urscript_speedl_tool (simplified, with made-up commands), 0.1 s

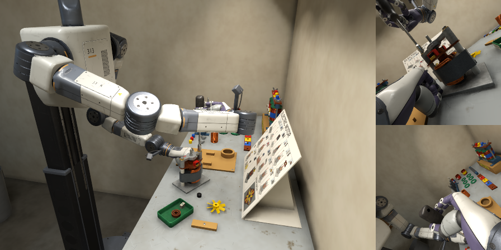R 47 326 928, -89 11 43, 44 8 89, 26, tips 17 22 125, 25 63 126, 7 63 126, -10 43 56, -22 41 51. L 24 627 958, 58 77 -26, -71 64 31, 0, tips 21 -44 80, 17 -48 124, 6 -44 74, -10 -41 66, -22 -39 60. Base. Camera 644, 0 39 92, 100 1 0

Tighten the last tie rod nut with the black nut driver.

right: speedl(in_tool([0.000, 0.004, -0.010, -0.05, -0.02, -0.02]), a=5)
right: rq_move(227)
right: set_thumb([0.000, 0.000, 0.000])
right: set_index([0.000, 0.000, 0.000])
right: set_middle([0.000, 0.000, 0.000])
right: set_ring([0.000, 0.000, 0.000])
right: set_little([0.000, 0.000, 0.000])
left: speedl(in_tool([0.000, 0.000, 0.000, 0.00, 0.00, 0.00]), a=5)
left: rq_move(255)
left: set_thumb([0.000, 0.000, 0.000])
left: set_index([0.000, 0.000, 0.000])
left: set_middle([0.000, 0.000, 0.000])
left: set_ring([0.000, 0.000, 0.000])
left: set_little([0.000, 0.000, 0.000])
set_base([0.000, 0.000, 0.00])
